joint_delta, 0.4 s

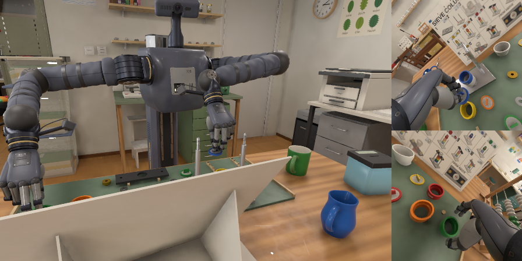R joints 108 112 -120 107 76 -42 6, 381 -565 62, 0 0 -100, 99 -11 0, 65, tips 15 7 124, 24 87 125, 6 87 125, -10 41 66, -21 39 60. L joints 98 9 -101 109 57 -79 93, 468 -84 147, 0 1 -100, -97 23 0, 0, tips 15 -39 124, 24 -55 125, 6 -55 125, -10 -41 59, -21 -41 53. Torso joints 592. Base. Camera 977 -500 411, -79 53 -31, 55 84 2

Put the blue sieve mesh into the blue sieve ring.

R500501501501500499500499t500500500i500499500m500499500r500500500l500500500 L479445498326517584383499t501493498i499503499m500504498r499499499l500500500 B500500500
